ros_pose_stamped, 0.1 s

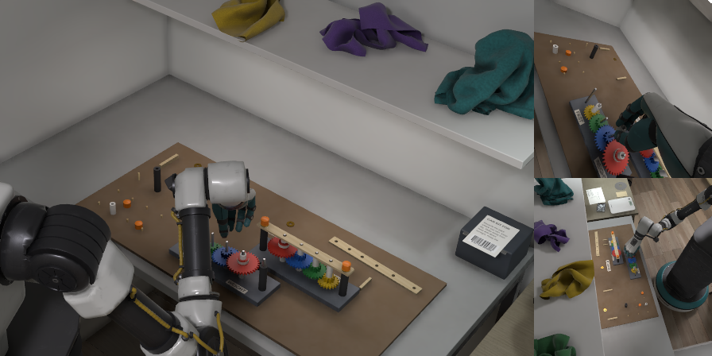R 484 -321 124, 0 0 -100, 100 8 0, 5, tips 15 37 124, 21 57 125, 4 58 126, -13 53 122, -28 54 109. Base. Camera -853 -563 1263, 80 10 -60, 16 -99 5
pose: {position: {x: 0.4842, y: -0.3211, z: 0.1238}, orientation: {x: 0.678, y: 0.735, z: 0.001, w: 0.001}}
gripper: {position: 0.0055}
thumb: {thumb_x: 0.0148, thumb_y: 0.0372, thumb_z: 0.1242}
index: {index_x: 0.0209, index_y: 0.0572, index_z: 0.1252}
middle: {middle_x: 0.0044, middle_y: 0.0581, middle_z: 0.1257}
ring: {ring_x: -0.0128, ring_y: 0.0527, ring_z: 0.1218}
little: {little_x: -0.0281, little_y: 0.0543, little_z: 0.1090}
base: {forward: 0.0000, left: 0.0000, turn_left: 0.000}

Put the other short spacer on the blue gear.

pose: {position: {x: 0.4805, y: -0.3236, z: 0.1212}, orientation: {x: 0.691, y: 0.723, z: 0.002, w: -0.001}}
gripper: {position: 0.0000}
thumb: {thumb_x: 0.0150, thumb_y: 0.0407, thumb_z: 0.1232}
index: {index_x: 0.0203, index_y: 0.0551, index_z: 0.1250}
middle: {middle_x: 0.0045, middle_y: 0.0563, middle_z: 0.1251}
ring: {ring_x: -0.0128, ring_y: 0.0526, ring_z: 0.1218}
little: {little_x: -0.0280, little_y: 0.0543, little_z: 0.1091}
